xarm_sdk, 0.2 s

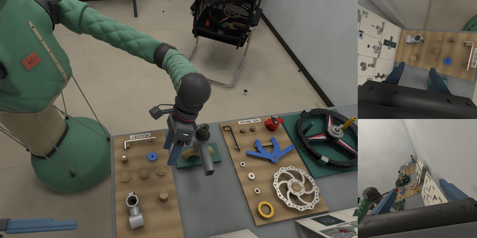R 699 -599 448, 91 33 -23, 30 -94 -16, 110. L 747 -270 180, -16 -48 -86, -38 84 -39, 64. Base. Camera 816 -568 772, -10 58 -81, 97 23 5
right.set_servo_cartesian([698.9, -598.9, 448.3, -145.7, -73.6, -15.3])
right.set_gripper_position(850)
left.set_servo_cartesian([747.3, -269.8, 179.5, -155.6, -18.6, -163.8])
left.set_gripper_position(493)
base.move(0.0, 0.0, 0.0)

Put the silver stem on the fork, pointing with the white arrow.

right.set_servo_cartesian([698.7, -598.7, 448.4, -145.6, -73.6, -15.4])
left.set_servo_cartesian([727.8, -294.3, 161.2, -158.4, -12.8, -178.6])
